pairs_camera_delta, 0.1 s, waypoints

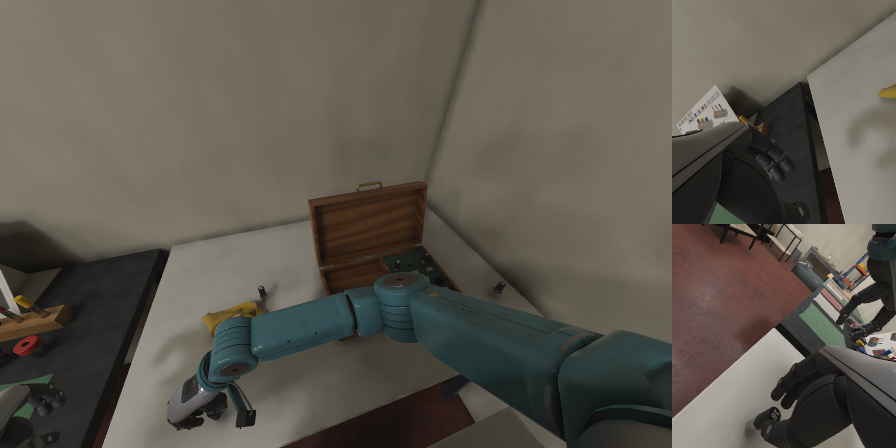R -250 371 442, 0 76 64, -95 20 -23, 23, tips 15 28 125, 24 65 126, 7 66 126. L -479 330 375, -6 72 69, 64 56 -53, 36, tips 15 -22 124, 24 -72 125, 6 -72 125. Base. Camera 1439, 0 -77 -64

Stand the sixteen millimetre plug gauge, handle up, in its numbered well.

R: position x=+0 y=+13 z=+11 rotation rx=+0.1 ry=+0.0 rz=+0.0 grip=-13 thumb thumb_x=+0 thumb_y=+7 thumb_z=+0 index index_x=+0 index_y=-5 index_z=+0 middle middle_x=+0 middle_y=-7 middle_z=+0 | L: position x=+0 y=+0 z=+0 grip=+1 thumb thumb_x=+0 thumb_y=+0 thumb_z=+0 index index_x=+0 index_y=+0 index_z=+0 middle middle_x=+0 middle_y=+0 middle_z=+0 | base forward=+0 left=+0 turn_left=+0.0
